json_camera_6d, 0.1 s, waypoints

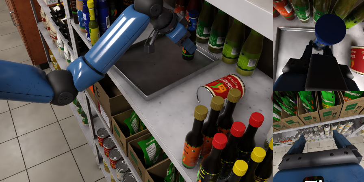R -9 451 626, 64 18 75, 50 63 -59, 94. L 162 -147 856, 59 34 74, 46 61 -65, 38. Camera 1775, -1 -72 -69
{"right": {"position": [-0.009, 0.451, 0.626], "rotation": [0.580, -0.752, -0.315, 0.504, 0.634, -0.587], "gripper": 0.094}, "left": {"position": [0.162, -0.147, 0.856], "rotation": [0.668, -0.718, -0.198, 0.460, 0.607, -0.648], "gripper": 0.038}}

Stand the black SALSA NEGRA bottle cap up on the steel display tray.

{"right": {"position": [-0.009, 0.450, 0.626], "rotation": [0.579, -0.752, -0.315, 0.504, 0.634, -0.587], "gripper": 0.094}, "left": {"position": [0.162, -0.137, 0.865], "rotation": [0.666, -0.715, -0.213, 0.460, 0.618, -0.637], "gripper": 0.000}}
